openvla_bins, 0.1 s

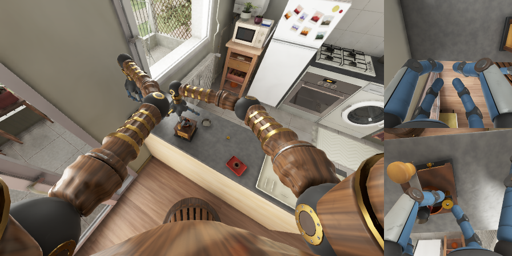R -94 -74 1012, 0 56 83, -17 -82 55, 28, tips 0 -24 179, 144 0 159, 0 24 179, -144 0 159. L -373 -214 983, 0 56 83, 97 -21 14, 34, tips 0 27 178, 27 0 178, 0 -27 179, -27 0 179. Base. Camera 1867, 0 -56 -83

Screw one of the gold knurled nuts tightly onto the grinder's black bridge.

128 128 128 128 127 127 37 128 128 128 128 128 128 128 128 128 128 128 128 128 128 128 128 128 128 45 128 128 128 128 128 128 128 128 128 128 128 128 128 128 128
